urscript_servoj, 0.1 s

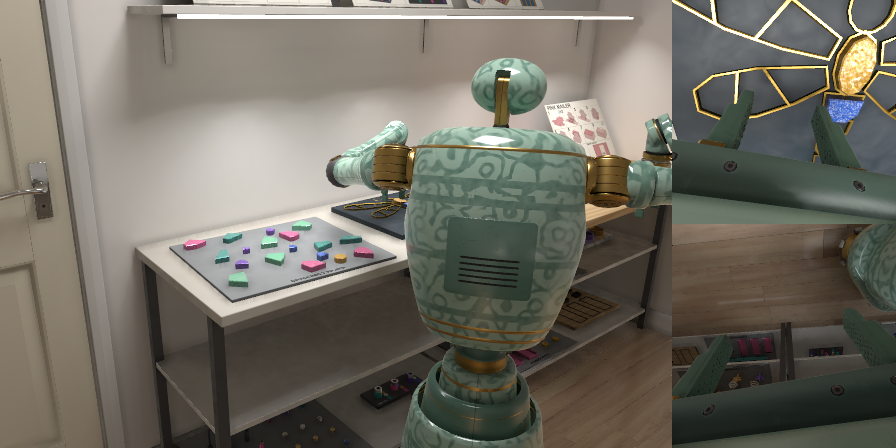R joints 73 84 -43 123 -133 133 109, 399 -401 152, 0 0 -100, -87 49 0, 110. L joints 81 42 -54 79 118 -133 124, 601 323 69, 0 0 -100, 71 -70 0, 59. Torso joints 212. Base. Camera -1323 6 638, 91 24 -32, 26 -97 0
servoj([1.2796, 1.4678, -0.7510, 2.1414, -2.3138, 2.3206, 1.8959]) # right
rq_move(0) # right
servoj([1.4203, 0.7395, -0.9491, 1.3848, 2.0673, -2.3272, 2.1575]) # left
rq_move(119) # left
set_torso([0.212])
set_base([0.000, 0.000, 0.0000])

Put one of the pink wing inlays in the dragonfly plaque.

servoj([1.2806, 1.4678, -0.7509, 2.1419, -2.3152, 2.3223, 1.8951]) # right
servoj([1.3403, 0.9020, -0.8921, 1.5416, 2.1230, -2.3311, 2.0662]) # left
set_base([0.000, 0.000, -0.0001])
